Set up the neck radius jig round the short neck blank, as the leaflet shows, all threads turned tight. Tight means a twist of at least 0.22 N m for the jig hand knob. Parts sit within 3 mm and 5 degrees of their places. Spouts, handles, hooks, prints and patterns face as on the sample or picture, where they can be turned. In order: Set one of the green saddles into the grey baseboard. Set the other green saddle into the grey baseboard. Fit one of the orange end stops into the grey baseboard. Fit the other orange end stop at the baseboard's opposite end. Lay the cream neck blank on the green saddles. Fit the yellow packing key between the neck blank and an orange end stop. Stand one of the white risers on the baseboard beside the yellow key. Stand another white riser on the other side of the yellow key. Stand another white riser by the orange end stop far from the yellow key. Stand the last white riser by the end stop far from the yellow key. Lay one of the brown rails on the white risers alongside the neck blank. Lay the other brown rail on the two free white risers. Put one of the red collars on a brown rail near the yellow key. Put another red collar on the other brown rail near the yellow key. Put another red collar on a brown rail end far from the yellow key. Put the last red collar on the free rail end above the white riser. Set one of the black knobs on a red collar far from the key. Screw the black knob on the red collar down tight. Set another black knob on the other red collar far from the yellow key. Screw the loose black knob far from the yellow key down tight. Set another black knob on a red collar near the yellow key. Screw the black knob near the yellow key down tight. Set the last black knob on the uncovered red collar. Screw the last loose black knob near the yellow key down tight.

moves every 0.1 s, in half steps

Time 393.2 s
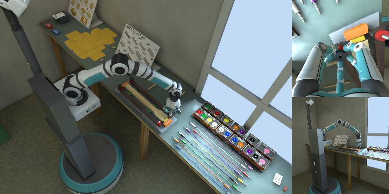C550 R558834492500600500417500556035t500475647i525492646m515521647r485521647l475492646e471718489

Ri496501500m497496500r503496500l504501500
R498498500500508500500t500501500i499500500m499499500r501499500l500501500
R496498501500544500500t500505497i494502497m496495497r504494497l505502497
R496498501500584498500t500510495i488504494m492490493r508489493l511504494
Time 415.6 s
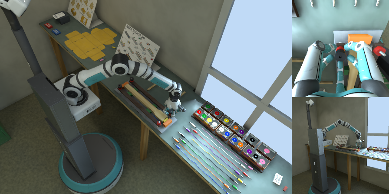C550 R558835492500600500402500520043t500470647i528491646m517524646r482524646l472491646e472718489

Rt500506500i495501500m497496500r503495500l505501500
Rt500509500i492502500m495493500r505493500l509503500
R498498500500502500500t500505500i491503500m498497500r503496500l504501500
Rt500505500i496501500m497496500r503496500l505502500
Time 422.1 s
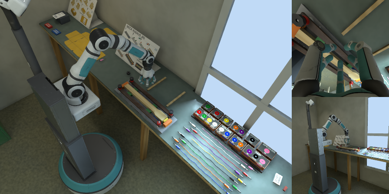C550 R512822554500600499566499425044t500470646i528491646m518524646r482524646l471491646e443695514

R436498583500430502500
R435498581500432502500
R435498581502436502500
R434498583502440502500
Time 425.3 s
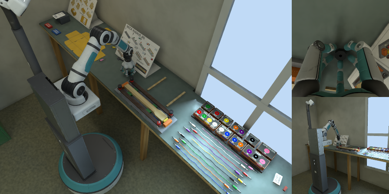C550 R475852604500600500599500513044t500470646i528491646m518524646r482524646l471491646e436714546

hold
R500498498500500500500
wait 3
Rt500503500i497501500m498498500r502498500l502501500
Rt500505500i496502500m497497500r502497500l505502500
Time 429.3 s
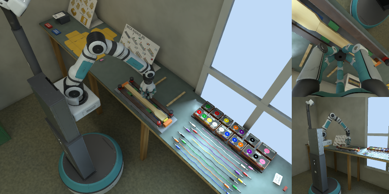C550 R515822516500600501452499587026t500480645i520494645m512517645r487517645l479493645e442691498

R543498403498446498500
R543498403500448500500
R543498403500452500500
R545498402498456498500
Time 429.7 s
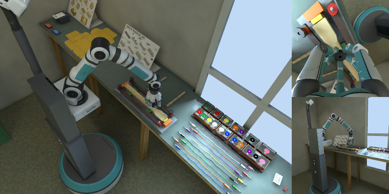C550 R525822494499600501422499562026t500480645i520494645m512517645r487517645l479493645e448693489

R543500403498460498500
R538502410500470498500
R533506423500482500500
R523512445498490500500
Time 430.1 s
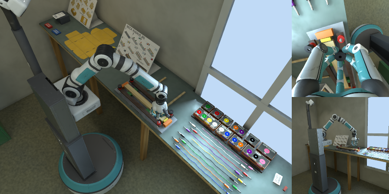C550 R533823476500600501410499543026t500480645i520494645m512517645r487517645l479493645e454698481

R511516472
R503516491i478503488m487485489r513485490
R498518498500500498500
R498512500
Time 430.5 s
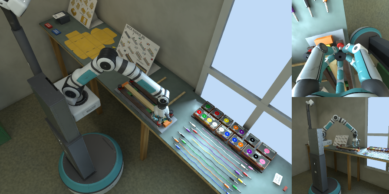C550 R536827470500600500409500541026t500480645i520494645m512517645r487517645l479493645e457701480

hold
hold
hold
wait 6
R496498503
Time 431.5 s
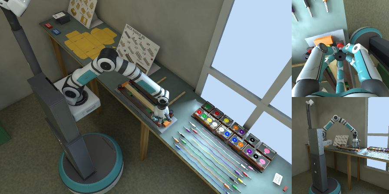C550 R536828470500600500409500541026t500480645i520493645m513517645r487517645l479493645e457701480

R494498503
R496498501
hold
hold
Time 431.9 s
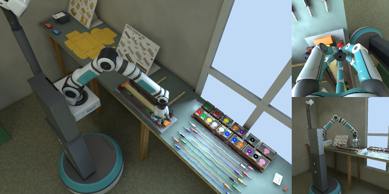C550 R536828471500600500409500541026t500480645i520493645m513517645r487517645l479493645e457701480

R496504499
R496508499
R498510498
R498510498
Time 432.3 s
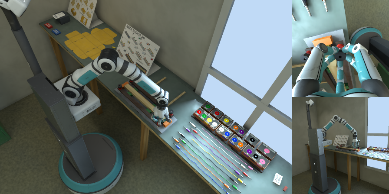C550 R536830470500600500409500541026t500480645i520493645m513517645r487517645l479493645e458702480

R496510501
R496510501i478504487m486486489r512484489l522506487
R498514500
R498514498
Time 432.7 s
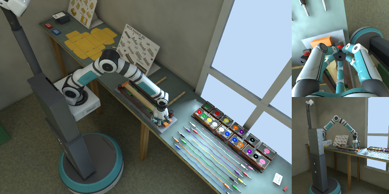C550 R536833471500600500409500541026t500480645i520494645m512517645r487517645l479493645e459703480

R498508498
Rt500511495i482502490m488488492r510487492l518505490
Rt500513494i480503489m487486490r512485490l521506488
Rt500514493i478503488m487485489r512485489l522506487
R498500498500508500500
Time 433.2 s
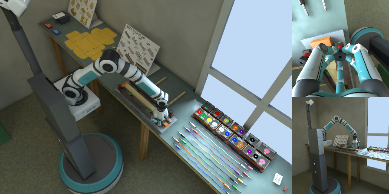C550 R536834471500600500409500541026t500480646i520494645m512517645r487517645l479493645e460704479

R498500498500544500500t500513493i479503488m487486490l521506488
R498500498500582500500i480503488m487487490r511486490l520506488
R498500498500598500500
R498500498500602500500
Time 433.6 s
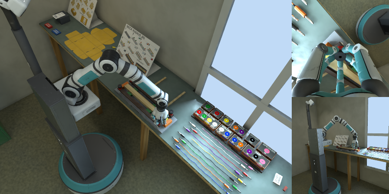C550 R536834471500600500448500586026t500480645i520494645m512517645r487518645l479493645e460704479

R498500498500604500500
R498500498500604500500
R498500498500604500500
R498500498500604500500
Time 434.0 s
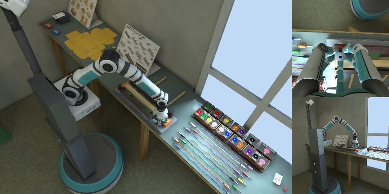C550 R535834471500600500525500597026t500480645i520494645m513517645r487518645l479493645e460704479

R500500498500602500500
R500500498500602500500
R500500498500604500500
R500500498500604500500i479503488m486486489r510484490l521505488
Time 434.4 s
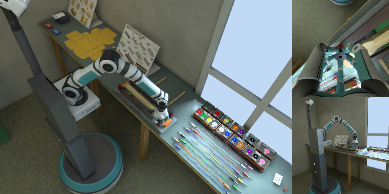C550 R535834471500600500580500560026t500480645i520493645m513517645r488518645l479493645e460704480

R500500498500604500500
R498500498500602498500
R497500496500602498500
R497500496500604500500
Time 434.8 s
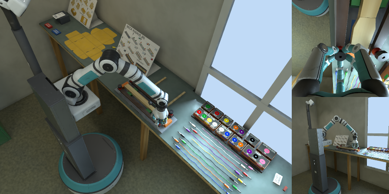C550 R535834471500600500597500476026t500480645i520493645m513517645r487517645l479493645e460704480

R497500496500604500500
R497500496500604500500
R497500496500604500500
R497500496500602500500
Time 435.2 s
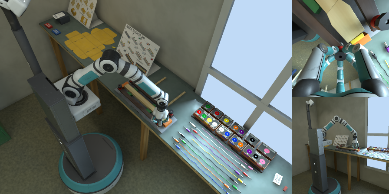C550 R536834471500600500552500415026t500479646i520493645m513517645r487517645l479493645e460704480

R497500496500602500500
R497500496500604500500
R498498498500604500500t500514492i478504488r511485490
R498498498500604500500
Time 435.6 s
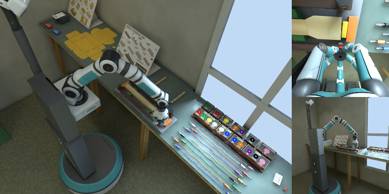C550 R536834471500600501476501403026t500479645i520493645m512517645r487517645l479493645e460704479

R498500498498602500500
R498498498498602500500
R496498499500602500500
R496498499500602498500
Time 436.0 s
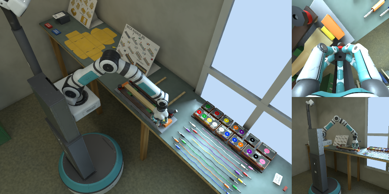C550 R536834471500600500415500448026t500479645i520493645m512517645r487517645l479493645e460704479

R498498498500602500500
R498498498500574500500
R498498498500532500500
hold
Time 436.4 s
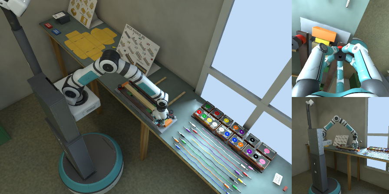C550 R536834471500600500401500489026t500479645i520493645m512517645r487517645l479493645e460704479

Rt500512494i482503490m488489492r509488492l519505490
Rt500510495i485502492m490492494r508490494l516504492
Rt500505498i492501497m495496498r504495498l508502497
Rt500500499i499500500m500499500r500499500l501500500
Rt500499500i501500500m501500500r500500499l500500499
R498500498500498500500m500500499r500500499l500500499
R498500498500472500500t500500499i500500499m500501499r500501499l500500499
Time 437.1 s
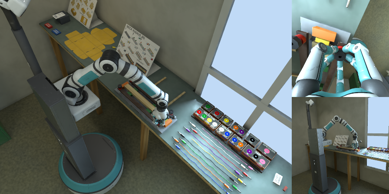C550 R536834471500600500401500485030t500477646i522493646m513518646r485518645l477492646e460704479

R498500498500430500500t500499500i501499500m501501500r500501500l499500500
R496500501500404500500t500495500i504498500m503504500r498504500l496499500
R496498501500398500500t500495500i505497500m502503500
R498496500500396498500t500496500i503499500l498499500
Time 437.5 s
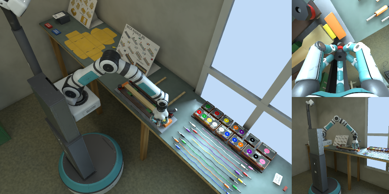C550 R536834470500600500435500424037t500473646i525492646m515521645r484522645l474491645e460704479

R498496500500396498500i503499500m501502500
R498498500500398500500t500499501m502502501r500501501l499500501
R498498498500398500500t500499501i502500501m502502501r500501501
R498498498500398500500t500499501i502500501r499502501
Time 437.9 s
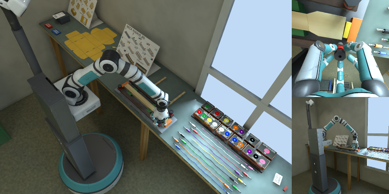C550 R536834470500600500508500400041t500471646i527491646m517523646r483523646l472491646e460704479

R498498500500396500500m501501501
R498498500500396500500t500499500l499500500
R496498501500398500500
R496498499500398500500
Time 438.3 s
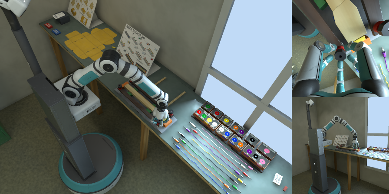C550 R535834471500600500577500436043t500470647i528491647m517524647r482524646l472491646e460704479

R498498498500396500500
R498498500500396500500
R498498500500398500500
R498498500500398500500
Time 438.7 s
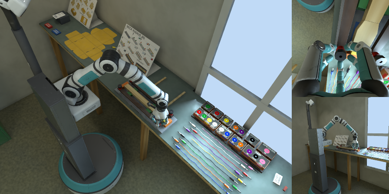C550 R536834471500600500600500510044t500470647i528491647m518524647r482524646l471491646e460704479

R498498500500398500500
R496498501500396500500
R496498499500396500500
R498496498500398500500
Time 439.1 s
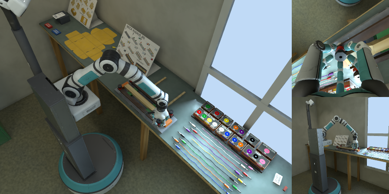C550 R535834470500600500563500578044t500470647i528491647m518524647r482524646l471491646e460704479

R498496500500398500500
R498498500500396500500
R498498500500396500500
R498498500500398500500
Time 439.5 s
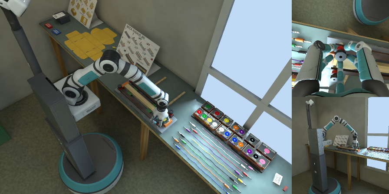C550 R536834471499600500488500599044t500470647i528491647m518524647r482524646l471491646e460704479

R496498501500398498500
R496498499500398498500
R498498498500414500500
R498498498500454500500
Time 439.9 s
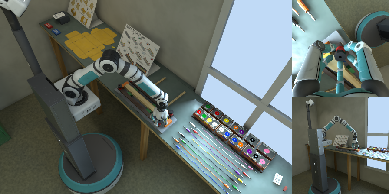C550 R536834470500600500429500570044t500470647i528491647m518524647r482524646l471491646e460704479

R498498500500486500500
hold
hold
R498498498500502500500t500503500i497501500m498497500r501499500l502501500
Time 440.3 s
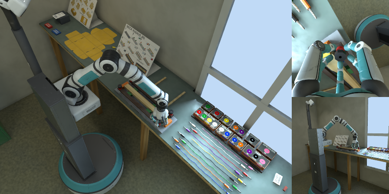C550 R536834471500600500427500568044t500470647i528491647m518524647r482524646l471491646e460704480

Rt500505500i495501500m497496500r503497500l504501500
Rm497496500l504501500
R496498501500502500500t500505500i495501500m497495500r503497500l505501500
Rt500504500i496501500m497496500r502496500l505501500
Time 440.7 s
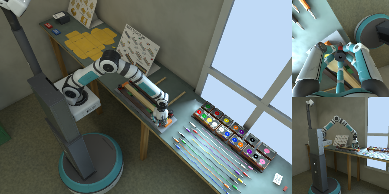C550 R535834470500600500428500569033t500476647i523492647m514519647r485521646l476492647e460704479

R498498500500508500500i497501500r502496500l504502500
R498496500500546500500t500502499i496501499m497496498r501498499l503501499
R498498500500584498500t500506497i491503495m493491494r505493496l508503495
R498498500500600498500t500509495i487504493m490488491r507490493l513504493
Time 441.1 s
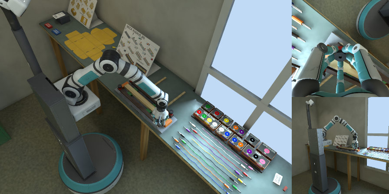C550 R535834471500600500464500593029t500478646i520493646m514518647r487519646l478493646e460704480

R498496500500602500500t500510495i487505493m489488491r507489493l513504493
R500496498500602500500t500511494i486505492m487486490r508487492l515504492
R500496498500604498500t500514493i483506490m486484488r510485491l518505490
R500494498500604498500i482506489m485483487r511485490l519506489
